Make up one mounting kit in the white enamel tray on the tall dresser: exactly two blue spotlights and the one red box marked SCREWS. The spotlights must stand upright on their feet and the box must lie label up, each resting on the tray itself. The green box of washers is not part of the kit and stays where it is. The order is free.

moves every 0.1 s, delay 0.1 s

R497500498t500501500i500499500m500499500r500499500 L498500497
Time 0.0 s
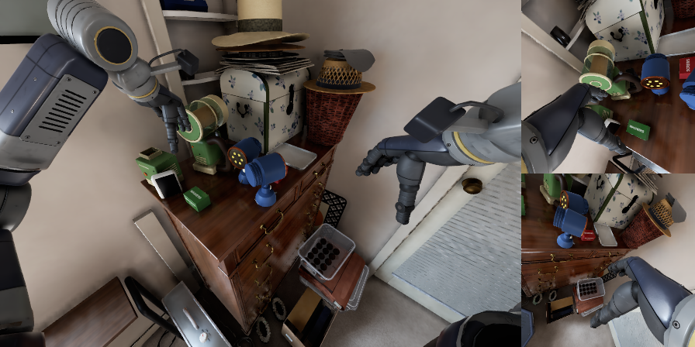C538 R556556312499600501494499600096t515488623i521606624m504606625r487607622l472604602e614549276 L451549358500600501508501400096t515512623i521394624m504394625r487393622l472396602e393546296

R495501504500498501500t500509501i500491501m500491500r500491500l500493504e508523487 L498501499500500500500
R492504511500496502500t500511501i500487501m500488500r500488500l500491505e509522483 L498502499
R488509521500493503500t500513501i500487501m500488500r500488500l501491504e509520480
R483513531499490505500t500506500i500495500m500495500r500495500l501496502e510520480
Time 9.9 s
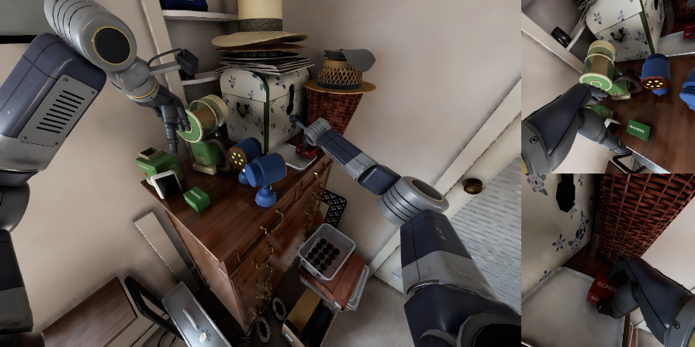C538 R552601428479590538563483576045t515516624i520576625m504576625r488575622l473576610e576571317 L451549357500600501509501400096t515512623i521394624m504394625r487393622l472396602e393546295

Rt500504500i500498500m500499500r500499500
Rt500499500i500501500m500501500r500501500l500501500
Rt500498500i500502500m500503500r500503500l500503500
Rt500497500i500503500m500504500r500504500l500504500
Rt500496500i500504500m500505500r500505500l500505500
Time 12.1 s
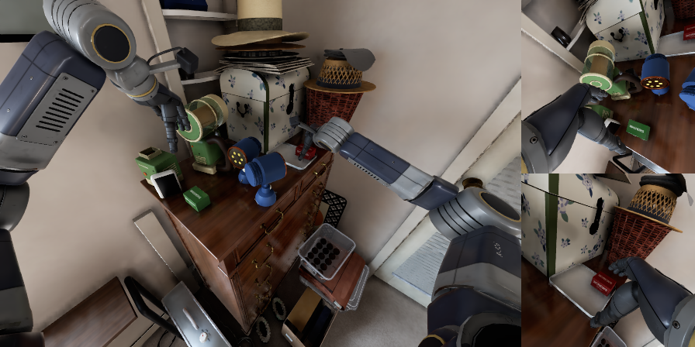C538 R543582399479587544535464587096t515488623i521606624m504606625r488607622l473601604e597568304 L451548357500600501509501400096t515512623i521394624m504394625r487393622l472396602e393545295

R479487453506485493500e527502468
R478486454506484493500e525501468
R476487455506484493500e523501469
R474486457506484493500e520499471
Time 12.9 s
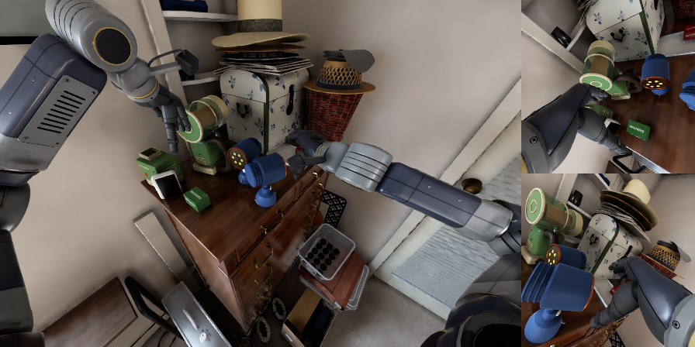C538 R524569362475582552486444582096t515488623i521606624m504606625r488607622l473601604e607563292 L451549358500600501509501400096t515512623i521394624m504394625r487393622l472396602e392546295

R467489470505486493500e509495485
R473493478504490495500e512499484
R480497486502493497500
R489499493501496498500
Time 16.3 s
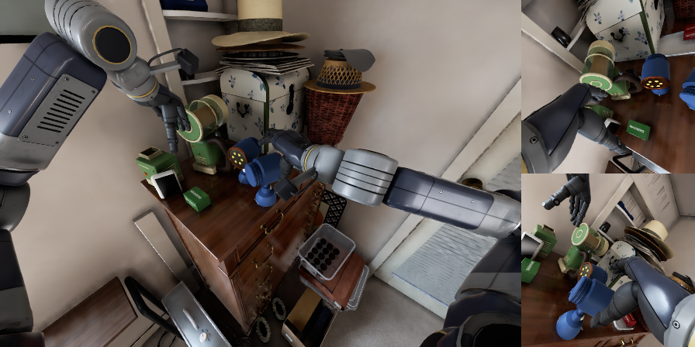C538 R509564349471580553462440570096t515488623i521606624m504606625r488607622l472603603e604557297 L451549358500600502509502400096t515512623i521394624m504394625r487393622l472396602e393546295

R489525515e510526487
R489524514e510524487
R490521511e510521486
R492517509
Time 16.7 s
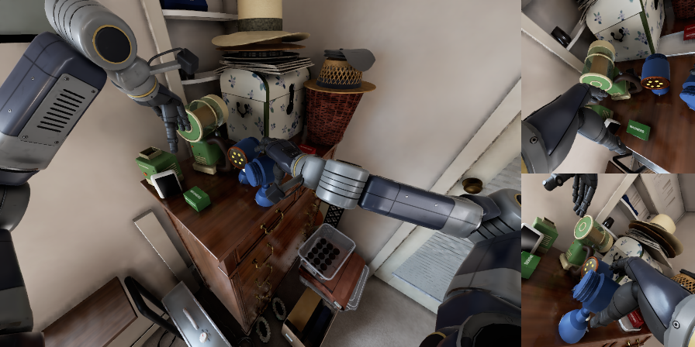C538 R505575356472580553462440570096t515488623i521606624m504606625r488607622l472603603e600566301 L451549358500600501509501400096t515512623i521394624m504394625r487393622l472396602e393546295

R493514507
R495509503
hold
hold
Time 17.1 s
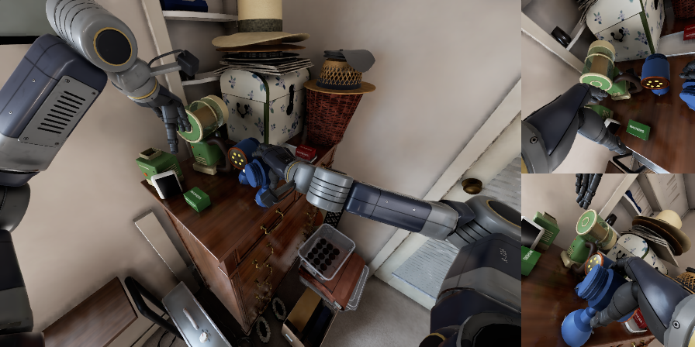C538 R504579359471580553462440570096t515488623i521606624m504606625r488607622l472603603e599570302 L451549358500600501509501400096t515512623i521394624m504394625r487393622l472396602e393546295

R497501499t500510502i500492502m500495501r500496500l500496502
Rt500517502i500483502m500487501r500488500l500490505
Rl500490505
Rt500505500i500495500m500489500r500490499l500495502
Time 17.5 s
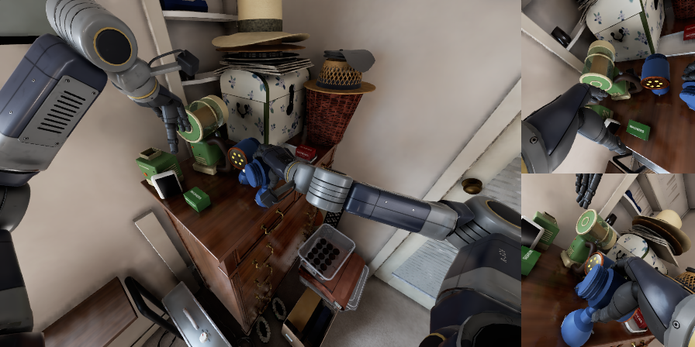C538 R504579359472580553462440570082t515499624i521595625m504596626r488597622l473594607e599570302 L451549358500600501509501400096t515512623i521394624m504394625r487393622l472396602e393546295

Rt500505501m500502500r500496500l499500500
Rt501519502i500493502m500501500r500499500l500501500
Rt501533500i500486502m501498500r500497500
Rt501535499i500483502m501494500
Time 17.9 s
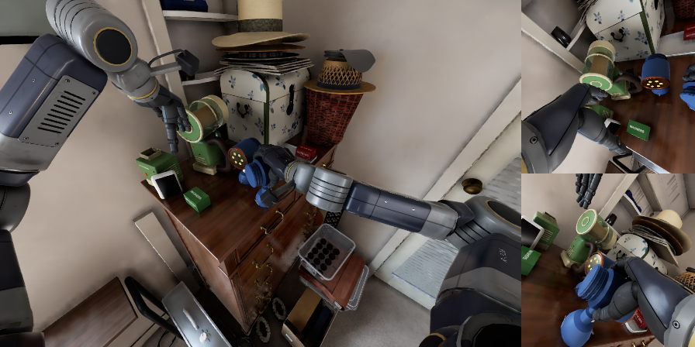C538 R504579359472580553462440571081t516501625i521596626m504597626r488596622l472594607e599570302 L451549358500600501509501400096t515512623i521394624m504394625r487393622l472396602e393546295

R497499499i500481501m500492500l500498501
R497492499t500532498r500494501
R497484499
R497481498
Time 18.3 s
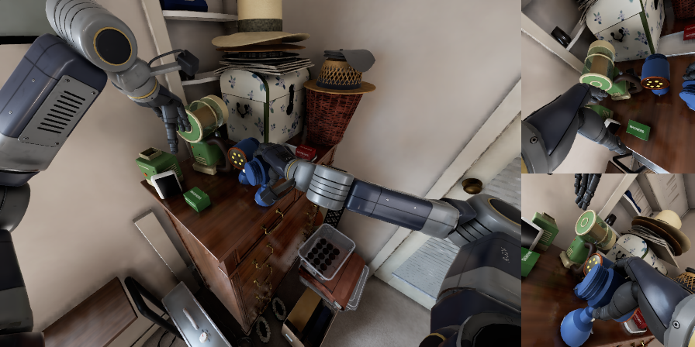C538 R504577359472580553462440571080t516501625i521595626m504596626r487596622l472594608e599569302 L451549358500600501509501400096t515512623i521394624m504394625r487393622l472396602e392546295

R497481497r500496500
R497488498e519495481
Re517499481
hold
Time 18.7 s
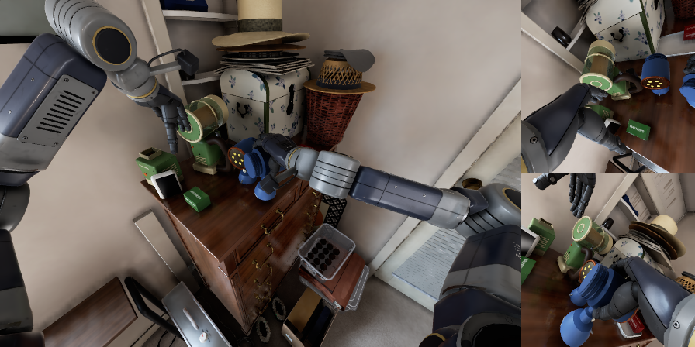C538 R504570359472580553462440570080t516501625i521595626m504596626r487596622l472593608e599562303 L451549358500600501509501400096t515512623i521394624m504394625r487393622l472396602e393546295

Rt499532498r501495501
hold
hold
R501498507500501500500
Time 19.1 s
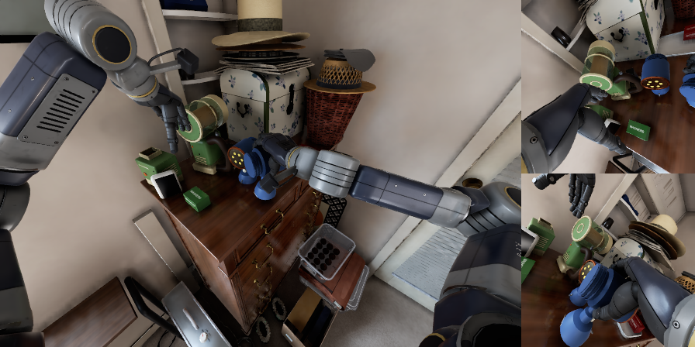C538 R504570359472580553462440571080t516500625i521595626m504595626r488595622l472593608e599562302 L451549358500600501509501400096t515512623i521394624m504394625r487393622l472396602e393546295

R505494517500502500500
R509489530500503499500r500496500l501500500
R513486540500504499500e514494485
R515485545500504500500e512493487
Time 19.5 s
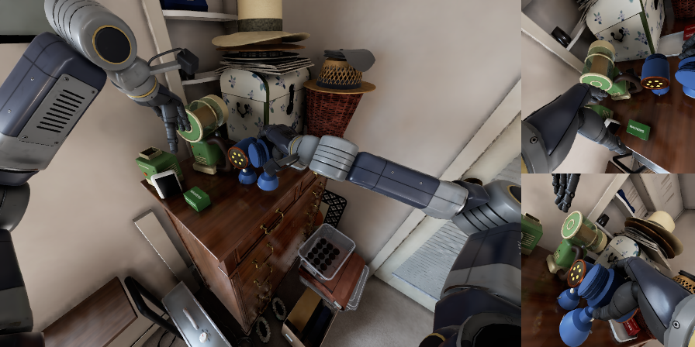C538 R508567370474580554465440572080t516500625i521595626m504595626r488596622l473593608e599561303 L451549358500600502509502400096t515512623i521394624m504394625r487393622l472396602e393546295

R515486546500504500500e508494491
R515487547501505500500e504495495
R516488547501505500500
R516490547500505500500
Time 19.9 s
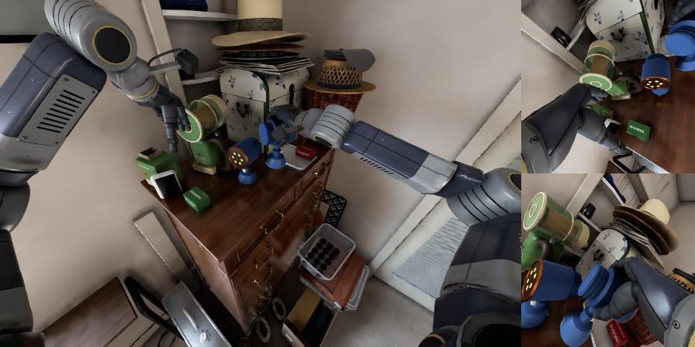C538 R516561391477580555470440574080t515500625i521595626m504595626r488596622l473594608e596555304 L451549357500600501509501400096t515512623i521394624m504394625r487393622l472396602e393546295

R516492548500505500500
R515494548501505499500e493501506
R515496548501505499500e491500506
R515498547501505500500t498533498m501494500r501495500l499499500e486503510
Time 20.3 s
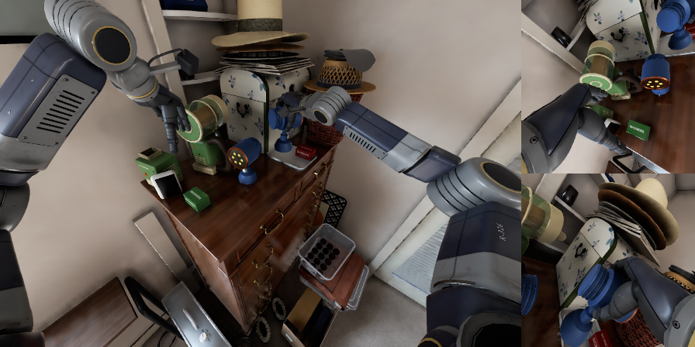C538 R524558413482580557475440576080t515500625i521595626m504595626r488596622l473594608e589554309 L451549357500600501509502400096t515512623i521394624m504394625r487393622l472396602e392546295

R514503545500504500500e482509512
R511514537500503500500e485514510
R508525527501503500500t499532498l499501500
R504529515
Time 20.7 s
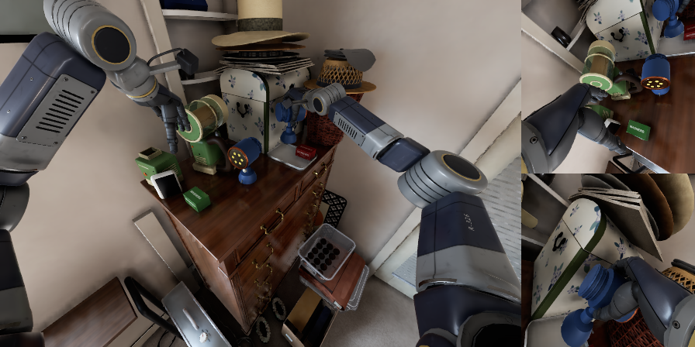C538 R532563433485580558480440578080t514501625i521595626m504596626r488596621l472594607e578555316 L451549357500600501509501400096t515512623i521394624m504394625r487393622l472396602e393546295

R500528506500501499500
R498525501
R497520499t501532498l501498501
R497511497
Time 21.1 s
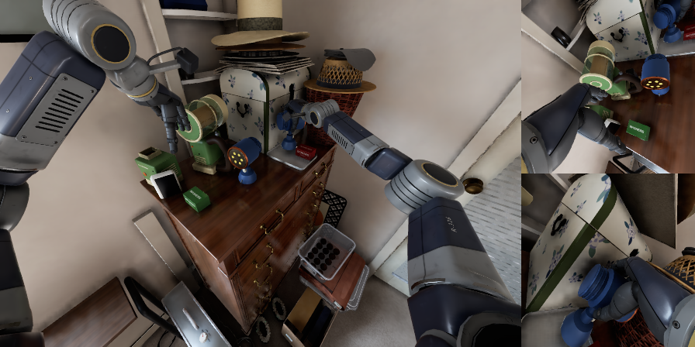C538 R533574437486580558480441578080t514500625i521595626m504596626r488596621l472595607e576561318 L451549357500600501509501400096t515512623i521394624m504394625r487393622l472396602e392546295

hold
R496500495
hold
hold
R497503494
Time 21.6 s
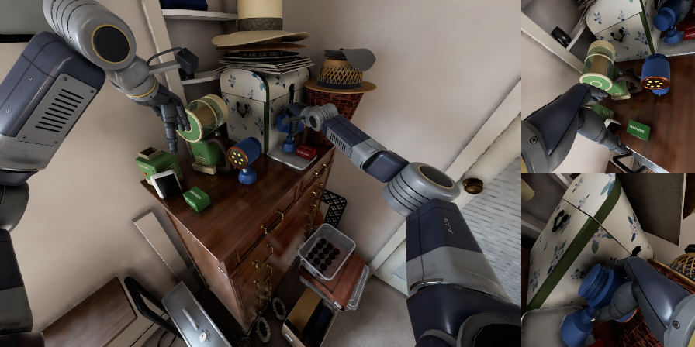C538 R533574437486580558480440578080t515500625i521595626m504596626r488596621l472594608e576562318 L451549357500600501509501400096t515512623i521394624m504394625r487393622l472396602e393546295

R496507494
R496508495500499500500t502532498i499483501m499494500r500494501
R496508495t501525500i499487501m500495500r500496501
R497505495t500508501i500496501m500498500r500499500l500499500
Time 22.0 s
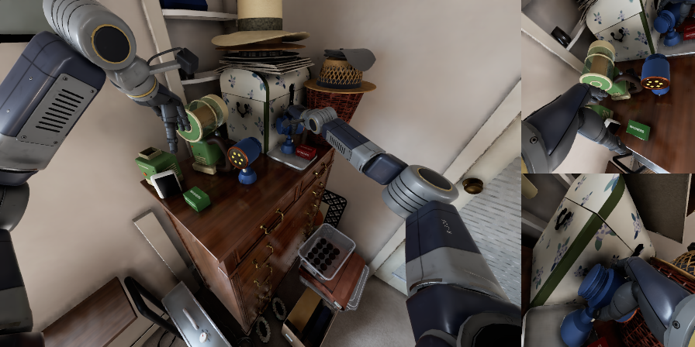C538 R533578437485580558480440578080t516500625i521595626m504596626r488596622l472594608e576564317 L451549357500600501509501400096t515512623i521394624m504394625r487393622l472396602e393546295

Rt499499500i500501500m501501500r500501500l500501500
Rt499498500i500502500m500502500r500503500l500503499
Rt499498500i500503500m500504500r500504500l500504499
Rt499497500i500501501m500505500r500505500l500504498
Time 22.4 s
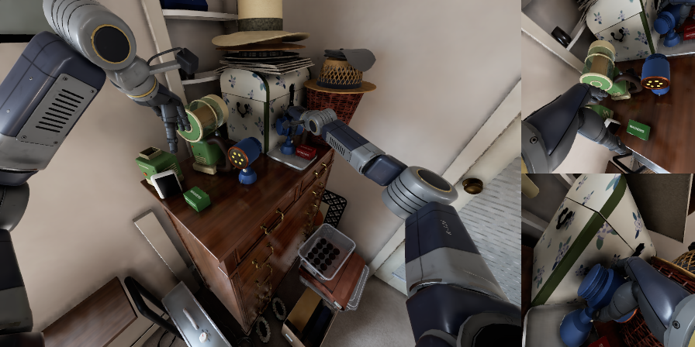C538 R533578437485580558480440577085t515497625i521597626m504597626r488598622l472595607e576564318 L451549357500600502509502400096t515512623i521394624m504394625r487393622l472396602e393546295

Rt499493499i500505500m500506500r500506500l500507496
Rt500494499i500504499l500506497
Ri500504499m500502499l500504498
Rm500501499
